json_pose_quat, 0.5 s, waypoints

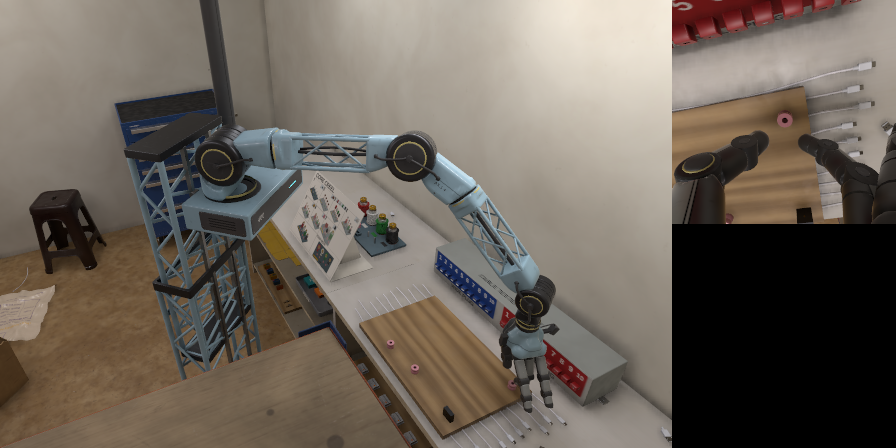R 892 -7 92, -2 1 -100, 52 -85 -2, 34, tips 0 -30 176, 30 122 159, 0 27 178, -30 125 157. Base. Camera 758 -1016 1156, -30 79 -53, 94 34 -2
{"arm": {"position": [0.892, -0.007, 0.092], "rotation": [0.007, -0.963, -0.270, 0.010], "gripper": 0.034, "thumb": [0.000, -0.030, 0.176], "index": [0.030, 0.122, 0.159], "middle": [0.000, 0.027, 0.178], "ring": [-0.030, 0.125, 0.157]}, "base": [0.000, 0.000, 0.000]}

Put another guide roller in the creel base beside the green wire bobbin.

{"arm": {"position": [0.899, -0.003, 0.041], "rotation": [0.005, -0.963, -0.270, 0.003], "thumb": [0.000, -0.031, 0.176], "index": [0.030, 0.125, 0.157]}}
